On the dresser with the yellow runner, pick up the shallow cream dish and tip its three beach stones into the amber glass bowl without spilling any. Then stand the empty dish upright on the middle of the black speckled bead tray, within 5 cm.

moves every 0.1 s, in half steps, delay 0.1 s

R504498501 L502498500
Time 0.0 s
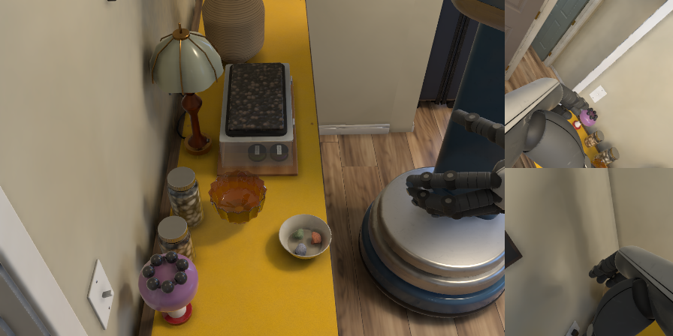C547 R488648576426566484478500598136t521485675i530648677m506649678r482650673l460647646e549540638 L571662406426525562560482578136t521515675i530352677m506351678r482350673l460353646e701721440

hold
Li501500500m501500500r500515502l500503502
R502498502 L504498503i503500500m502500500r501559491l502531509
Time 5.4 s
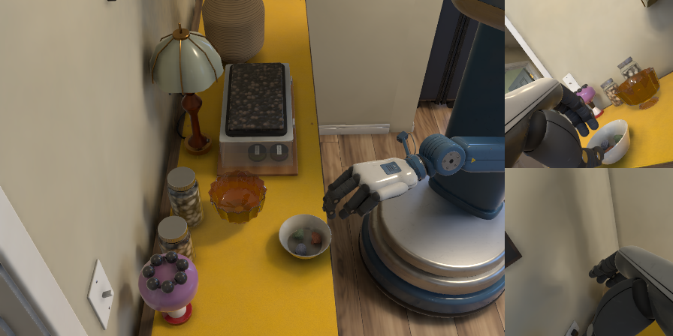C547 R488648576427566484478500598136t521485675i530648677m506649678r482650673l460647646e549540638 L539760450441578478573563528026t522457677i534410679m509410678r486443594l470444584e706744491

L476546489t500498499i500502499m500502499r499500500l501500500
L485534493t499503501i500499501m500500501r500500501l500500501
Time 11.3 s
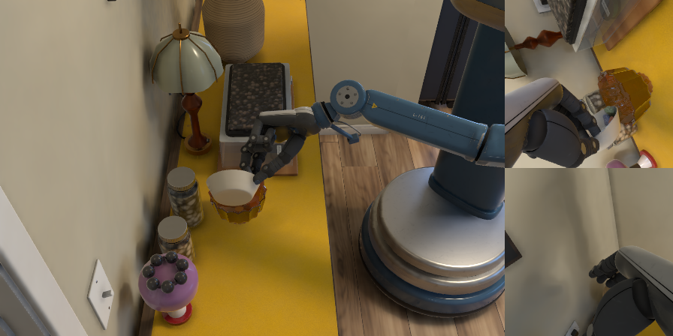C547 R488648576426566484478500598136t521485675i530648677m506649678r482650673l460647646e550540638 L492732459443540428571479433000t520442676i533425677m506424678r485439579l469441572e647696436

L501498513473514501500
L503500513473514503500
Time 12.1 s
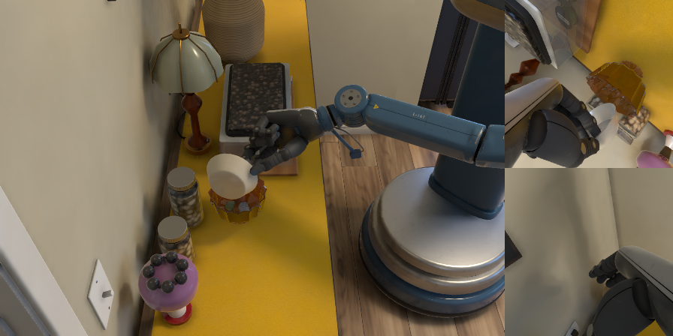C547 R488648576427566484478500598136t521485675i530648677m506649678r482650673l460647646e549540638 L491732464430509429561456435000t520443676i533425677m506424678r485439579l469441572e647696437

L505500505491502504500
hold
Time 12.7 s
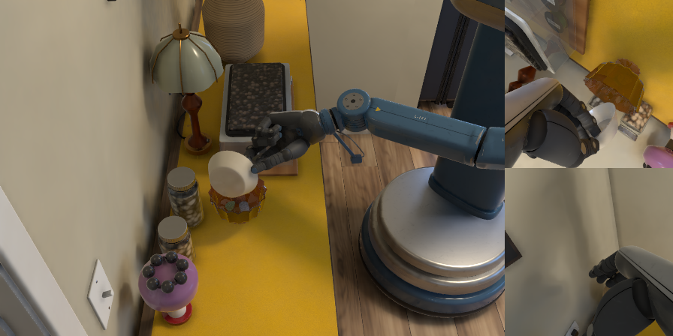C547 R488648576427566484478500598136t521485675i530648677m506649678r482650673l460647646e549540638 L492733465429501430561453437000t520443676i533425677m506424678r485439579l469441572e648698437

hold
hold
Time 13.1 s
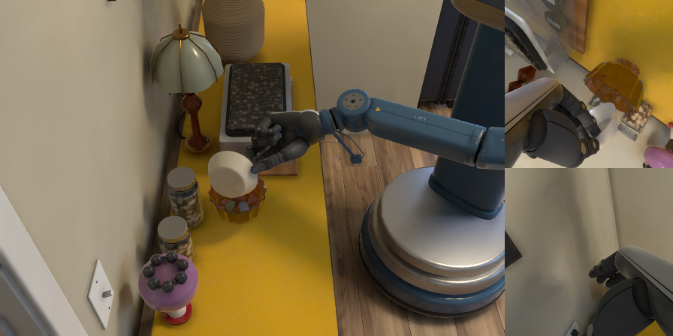C547 R488648576427566484478500598136t521485675i530648677m506649678r482650673l460647646e549540638 L492732465429502430561453437000t520443676i533425677m506424678r485439579l469441572e648698437

hold
hold
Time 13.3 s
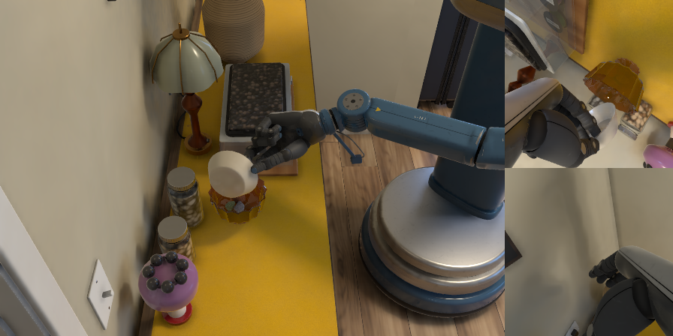C547 R488648576427566484478500598136t521485675i530648677m506649678r482650673l460647646e549540638 L492732465429501430561452437000t520443676i533425677m506424678r485439579l469441572e648698437

hold
Lt502471488m501518490
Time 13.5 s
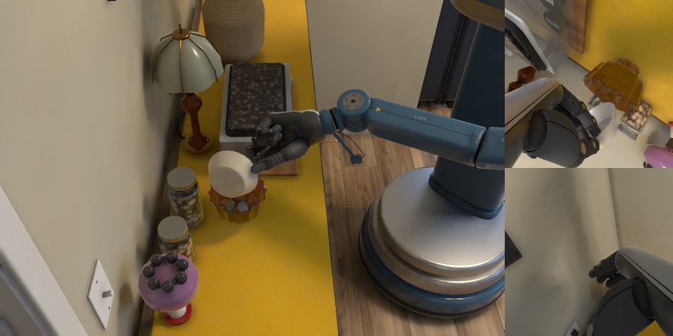C547 R488648576427566484478500598136t521485675i530648677m506649678r482650673l460647646e549540638 L492732465429501430561452437000t520443676i533425677m506424678r485439579l469441572e648698437

hold
hold
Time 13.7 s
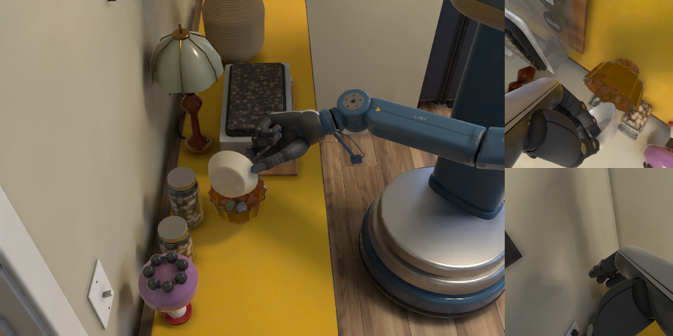C547 R488648576427566484478500598136t521485675i530648677m506649678r482650673l460647646e549540638 L492732465429501430561452437000t520443676i533426677m507424678r485439579l469441572e648698438

hold
hold
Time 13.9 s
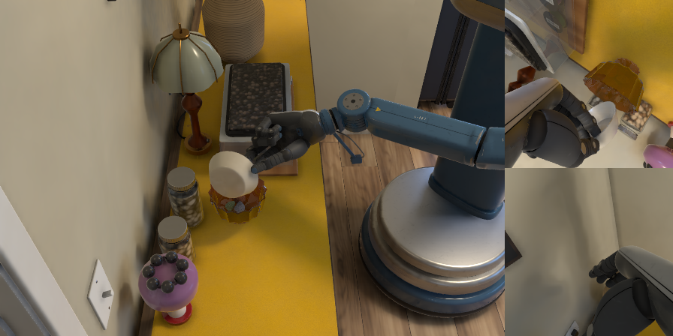C547 R488648576427566484478500598136t521485675i530648677m506649678r482650673l460647646e549540638 L492732465429501430561452437000t520443676i533426677m508424678r485439579l469441572e648698438

hold
hold
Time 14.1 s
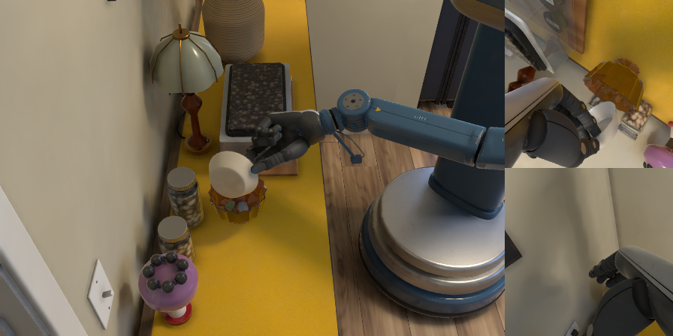C547 R488648576427566484478500598136t521485675i530648677m506649678r482650673l460647646e549540638 L492732465429501430561452437000t520443676i533426677m508424678r485439579l469441572e648698438

hold
hold
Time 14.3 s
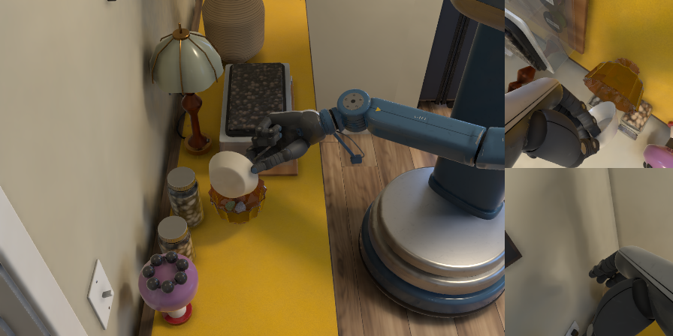C547 R488648576427566484478500598136t521485675i530648677m506649678r482650673l460647646e549540638 L492732465429501430561452437000t520443676i533426677m508424678r485439579l469441572e648698438

hold
hold
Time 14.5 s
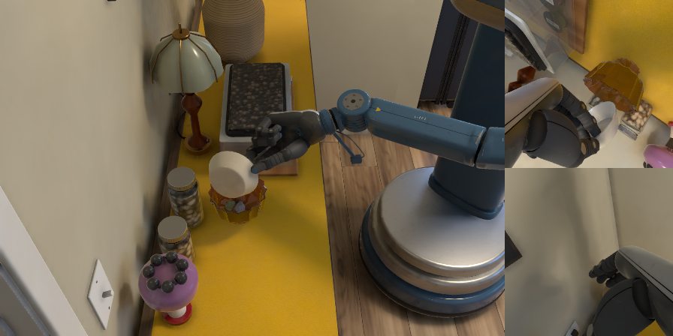C547 R488648576427566484478500598136t521485675i530648677m506649678r482650673l460647646e549540638 L492732465429501430561452437000t520443676i533426677m508424678r485439579l469441572e648698438

hold
hold
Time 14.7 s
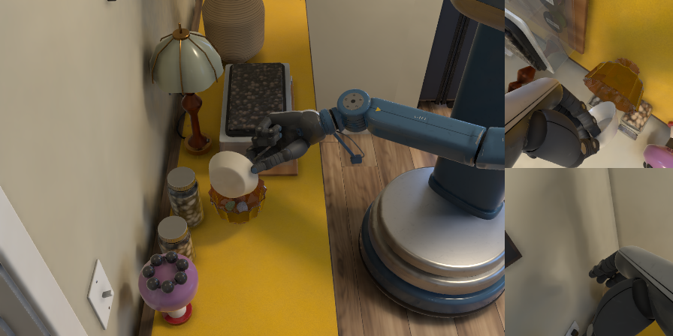C547 R488648576427566484478500598136t521485675i530648677m506649678r482650673l460647646e549540638 L492732465429501430561452437000t520443676i533426677m508424678r485439579l469441572e648698438

hold
hold
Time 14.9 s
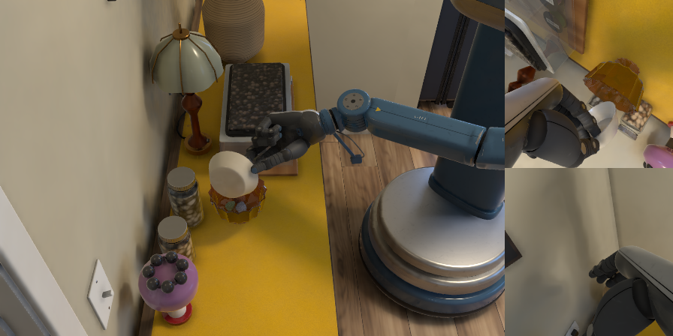C547 R488648576427566484478500598136t521485675i530648677m506649678r482650673l460647646e549540638 L492732465429501430561452437000t520443676i533426677m508424678r485439579l469441572e648698438

hold
hold
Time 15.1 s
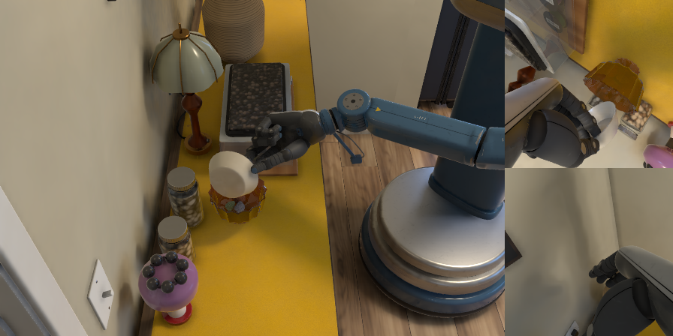C547 R488648576427566484478500598136t521485675i530648677m506649678r482650673l460647646e549540638 L492732465429501430561452437000t520443676i533426677m508424678r485439579l469441572e648698438

Li497513495
hold
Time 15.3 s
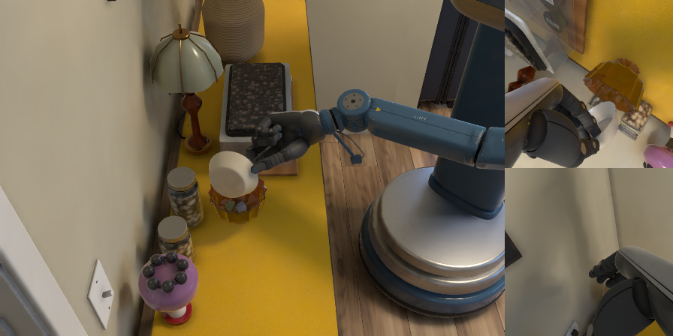C547 R488648576427566484478500598136t521485675i530648677m506649678r482650673l460647646e549540638 L492732465429501430561452437000t520443676i533426677m508424678r485439579l469441572e648698438

hold
hold
